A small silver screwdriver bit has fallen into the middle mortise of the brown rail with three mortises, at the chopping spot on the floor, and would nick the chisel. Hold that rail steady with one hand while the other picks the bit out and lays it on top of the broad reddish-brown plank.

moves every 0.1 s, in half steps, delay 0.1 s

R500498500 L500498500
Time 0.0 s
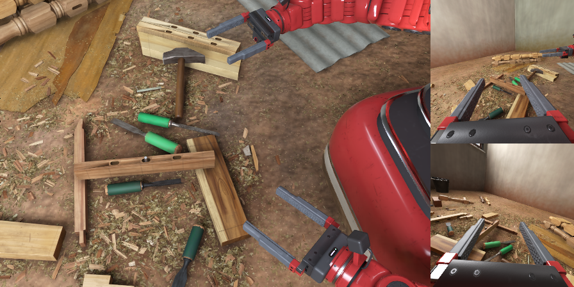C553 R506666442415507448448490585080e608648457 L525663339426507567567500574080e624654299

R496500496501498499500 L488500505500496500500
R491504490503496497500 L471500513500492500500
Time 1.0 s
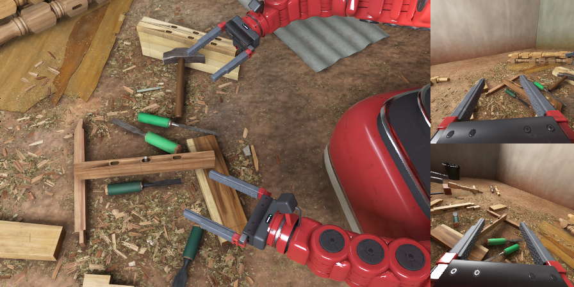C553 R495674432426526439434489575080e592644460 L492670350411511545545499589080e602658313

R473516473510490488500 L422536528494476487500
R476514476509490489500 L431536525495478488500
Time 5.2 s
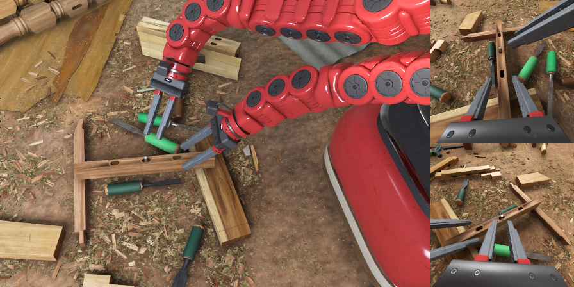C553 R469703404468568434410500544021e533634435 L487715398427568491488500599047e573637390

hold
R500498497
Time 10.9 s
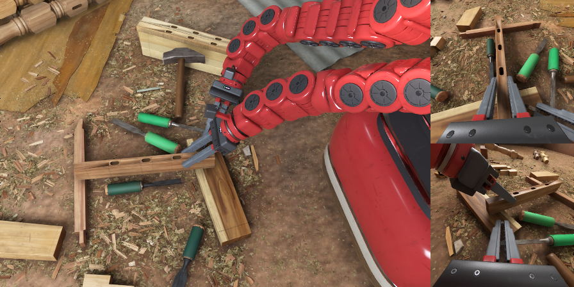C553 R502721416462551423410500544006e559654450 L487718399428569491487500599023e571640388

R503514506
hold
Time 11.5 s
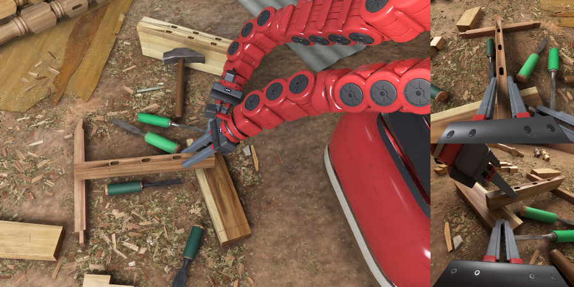C553 R502724417463552423410500543006e557653450 L487718399428569491487500599023e571640388

hold
hold
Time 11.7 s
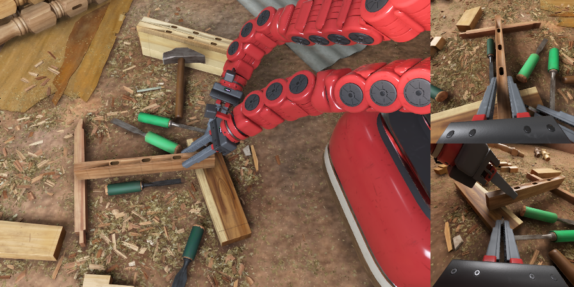C553 R502724417463551423410500543016e557653450 L487718399428569491487500599023e571640388

R500496500
R500494500 L501498499500500500524
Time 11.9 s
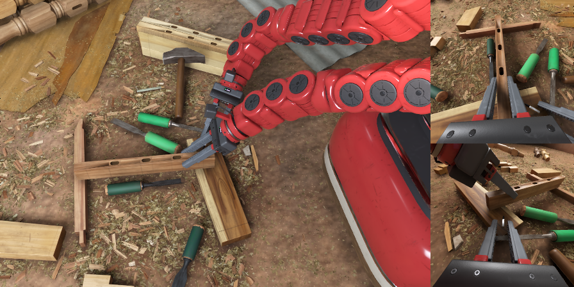C553 R502724417463551423410500543022e557653450 L487718399428569491487500599023e571640388

R503488503
R502476509500500500523
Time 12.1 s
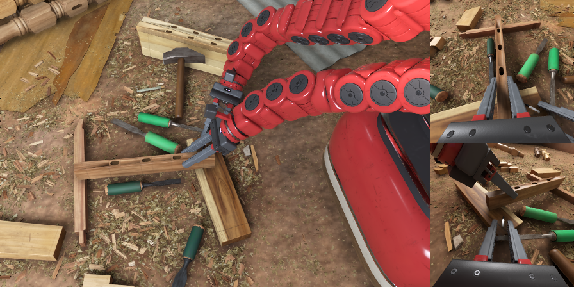C553 R502723417463551423410500543022e557653450 L487718399428569491487500599025e571640388

R506460519e511480503
R507448529500500500540e511472509 L499494501
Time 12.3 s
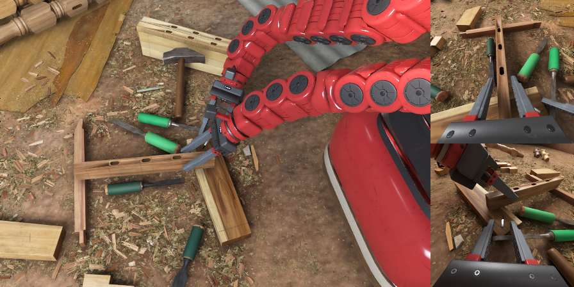C553 R502721418463552423410500543045e558652450 L487718398428569491487500599047e571640388

R508438541500500500535e511464517 L492478500
R505434547 L482458498501500501533
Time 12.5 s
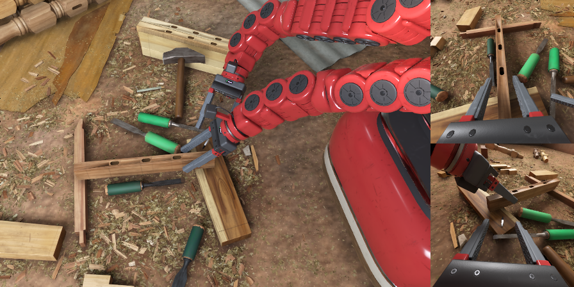C553 R503717422463552423410500544073e559649451 L487718398428569491487501599047e571639388

R506438548 L466432493
R508446547 L451416488
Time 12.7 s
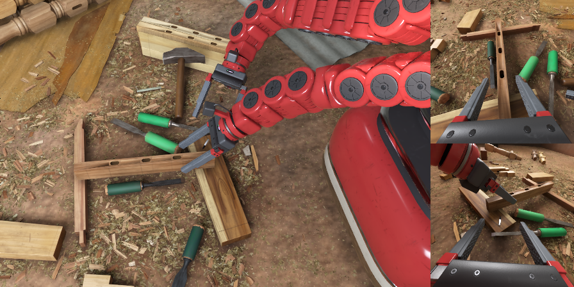C553 R504711426463552423410500544080e559646453 L485713398428568491488500599075e570635390

R507458540 L448420485500500500500
R506468530 L453436484
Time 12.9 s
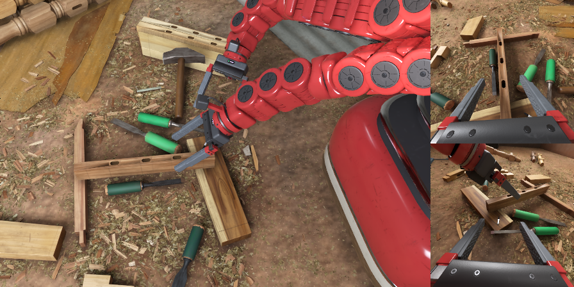C553 R504708430463552423410500544080e560643456 L480706397428568491488500599080e566628390

R504480516 L468456489
L482476492
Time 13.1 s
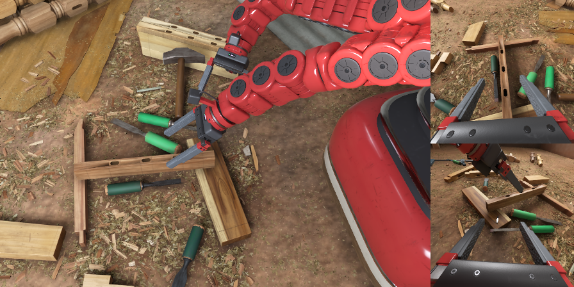C553 R504706432463552423410500544080e560642457 L477702396428568491488500599080e563624390

hold
L499496499
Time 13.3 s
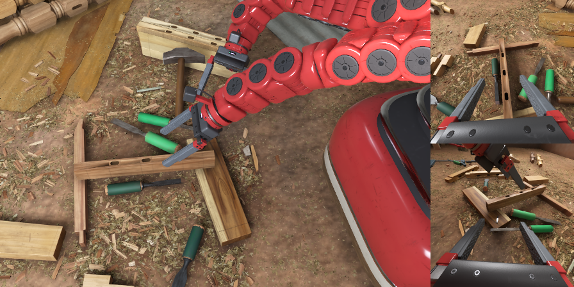C553 R505706432463552423410500544080e560642457 L476701396428569491488500599080e563623390

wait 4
R500496500 L503498500
hold
hold
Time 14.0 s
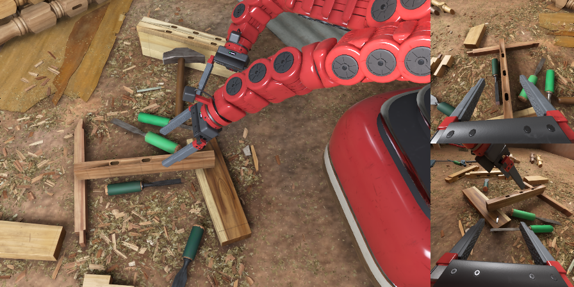C553 R504706432463552423410500544080e560642457 L476701396428568491488500599080e563623390

hold
L500498500
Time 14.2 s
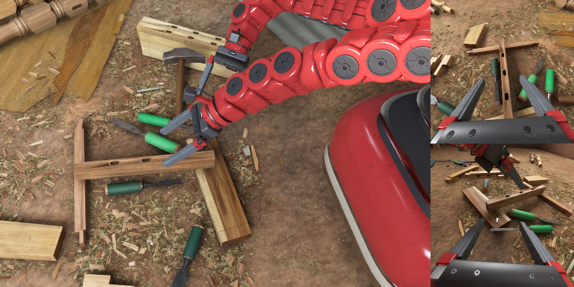C553 R504706432463552423410500543080e560642457 L476701396428568491488500599080e563623390

hold
hold
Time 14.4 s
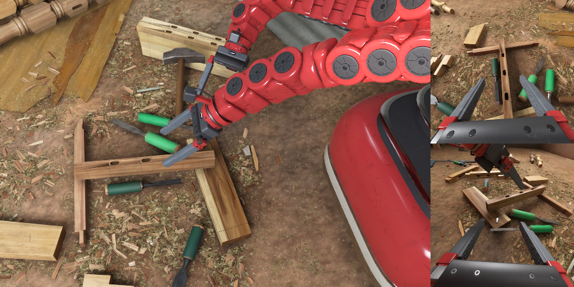C553 R504706432463552423410500543080e560642457 L476701396428568491488500599080e563623390

hold
hold
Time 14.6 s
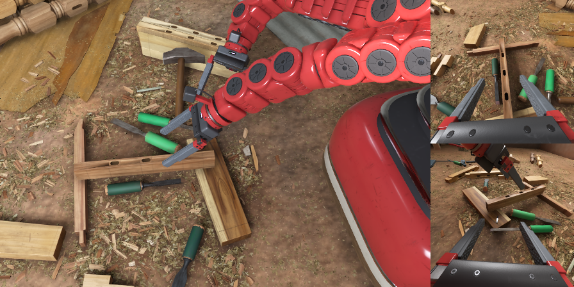C553 R504706432463552423410500543080e560642457 L476701396428568491488500599080e563623390

hold
hold
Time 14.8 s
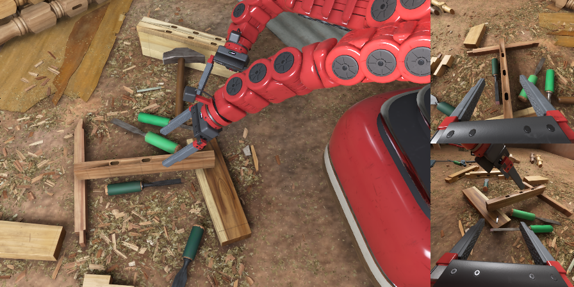C553 R504706432463552423410500543080e560642457 L476701396428568491488500599080e563623390

done
